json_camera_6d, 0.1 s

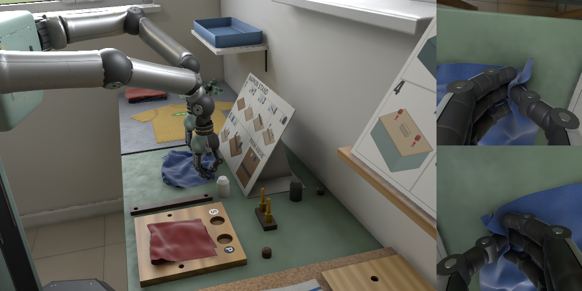R -36 88 1316, 5 90 44, -97 15 -19, 0, tips 0 -12 144, 23 1 145, 0 6 147, -23 -2 146. L -74 12 1482, 6 90 42, 97 -15 19, 0, tips 0 9 145, 23 -1 145, 0 -8 147, -23 -2 145. Base. Camera 662, -6 -90 -43
{"right": {"position": [-0.036, 0.088, 1.316], "rotation": [0.237, 0.413, -0.879, -0.970, 0.150, -0.191], "gripper": 0.000, "thumb": [0.000, -0.012, 0.144], "index": [0.023, 0.001, 0.145], "middle": [0.000, 0.006, 0.147], "ring": [-0.023, -0.002, 0.146]}, "left": {"position": [-0.074, 0.012, 1.482], "rotation": [-0.239, -0.400, 0.885, 0.969, -0.151, 0.193], "gripper": 0.000, "thumb": [0.000, 0.009, 0.145], "index": [0.023, -0.001, 0.145], "middle": [0.000, -0.008, 0.147], "ring": [-0.023, -0.002, 0.145]}, "base": [0.000, 0.000, 0.000]}

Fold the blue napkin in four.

{"right": {"position": [-0.037, 0.093, 1.318], "rotation": [0.237, 0.413, -0.879, -0.970, 0.145, -0.193], "gripper": 0.000, "thumb": [0.000, -0.001, 0.141], "index": [0.023, -0.001, 0.144], "middle": [0.000, -0.003, 0.144], "ring": [-0.023, -0.004, 0.145]}, "left": {"position": [-0.075, 0.015, 1.483], "rotation": [-0.239, -0.402, 0.884, 0.970, -0.147, 0.195], "gripper": 0.000, "thumb": [0.000, -0.002, 0.140], "index": [0.023, 0.000, 0.144], "middle": [0.000, 0.000, 0.144], "ring": [-0.023, 0.001, 0.144]}, "base": [0.000, 0.000, 0.000]}
